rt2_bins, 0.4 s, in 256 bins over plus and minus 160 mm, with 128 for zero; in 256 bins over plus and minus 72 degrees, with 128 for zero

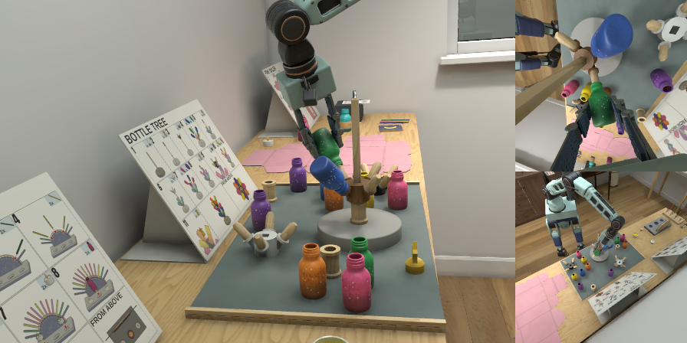R 552 250 194, 0 -44 -90, 67 66 -33, 43. Base. Camera 58 1218 458, 55 -79 -28, -83 -55 -8

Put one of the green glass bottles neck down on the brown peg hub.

0 115 133 111 128 128 128 194 128 128 128
